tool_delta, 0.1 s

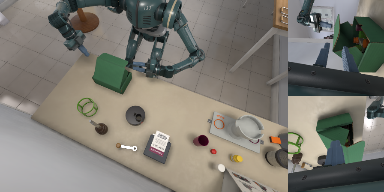R -335 630 559, 34 93 -15, 42 0 91, 0. L -47 669 504, -98 -1 19, -5 98 -20, 30. Base. Camera 1612, 1 91 41, 100 -1 0

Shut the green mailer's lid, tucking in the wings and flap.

R500500500500500500501 L507502517506504508500 B500500500
